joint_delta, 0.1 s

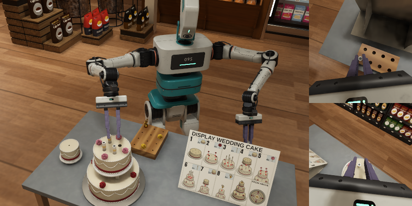R joints 105 71 -83 83 80 -74 19, 602 -506 1155, 62 -7 -78, -12 -99 0, 30. L joints 102 43 -118 100 73 -54 57, 575 215 917, 41 -5 -91, -12 -99 0, 15. Torso joints 393. Base. Camera 1504 -615 1979, -77 24 -59, 27 96 4

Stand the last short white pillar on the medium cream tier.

R500501500501500500500500 L509503505504509490494494 B500500500
